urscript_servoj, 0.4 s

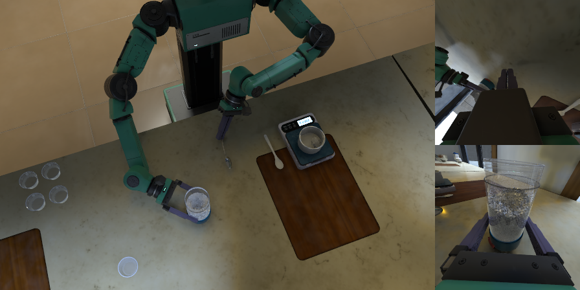R joints 73 49 -118 52 34 49 -130, 653 -250 60, 65 72 -24, 74 -67 0, 74. L joints 77 29 -88 107 -122 56 93, 426 -96 51, 40 -47 -79, -5 85 -53, 2. Torso joints 671. Camera 1028 -318 1363, -40 14 -91, 33 94 0
servoj([1.2718, 0.8540, -2.0537, 0.9114, 0.6017, 0.8569, -2.2606]) # right
rq_move(19) # right
servoj([1.3442, 0.5098, -1.5320, 1.8609, -2.1334, 0.9774, 1.6290]) # left
rq_move(248) # left
set_torso([0.671])

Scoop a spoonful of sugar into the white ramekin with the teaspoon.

servoj([1.2720, 0.8529, -2.0553, 0.9083, 0.6014, 0.8582, -2.2574]) # right
rq_move(39) # right
servoj([1.3002, 0.4932, -1.5653, 1.8290, -2.1920, 0.9392, 1.6375]) # left
rq_move(254) # left
